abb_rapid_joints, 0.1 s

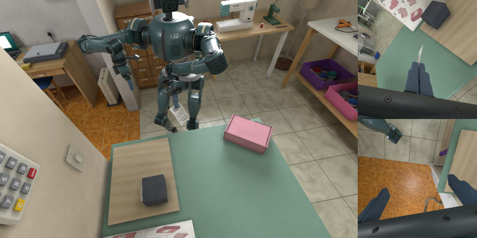R joints 98 39 -79 113 -78 102 116, 388 -130 1140, -1 0 -100, 64 77 0, 110. L joints 104 24 -121 137 41 -110 78, 415 160 1059, 78 37 -51, -20 -62 -76, 0. Torso joints 467. Base. Camera 984 446 1727, -57 -28 -78, -35 93 -8
T_ROB_R: MoveAbsJ [97.7,39.1,-78.8,113.2,-77.5,102.3,116.1], vmax, fine, tool0;
T_ROB_R: g_MoveTo 109.8;
T_ROB_L: MoveAbsJ [103.7,23.8,-121.1,136.8,41.2,-109.9,77.9], vmax, fine, tool0;
T_ROB_L: g_MoveTo 0.2;
Set_torso [467.2];
Set_base [0.0,0.0,0.0];

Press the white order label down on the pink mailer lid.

T_ROB_R: MoveAbsJ [97.5,39.2,-78.8,113.0,-77.6,102.3,115.7], vmax, fine, tool0;
T_ROB_L: MoveAbsJ [103.6,23.6,-121.0,136.4,41.4,-109.7,77.6], vmax, fine, tool0;
Set_base [-33.0,20.9,1.1];
